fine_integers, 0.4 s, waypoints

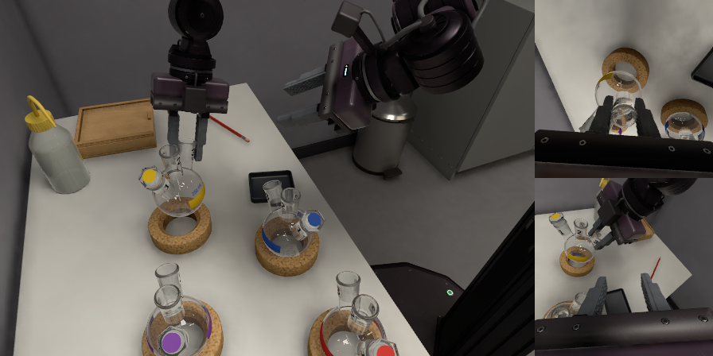R 385 148 246, 82 -7 -57, 19 -90 38, 46. L 538 212 150, -2 41 -91, -73 -63 -26, 29. Camera 237 575 542, 28 -65 -70, -92 -40 1
38483,14777,24581,25216,5052,12928,4608,53753,21206,15013,-25321,10838,2635,2880

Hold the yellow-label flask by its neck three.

39995,16008,23737,24409,5356,13883,4607,52501,15236,16735,-27388,6509,3814,0
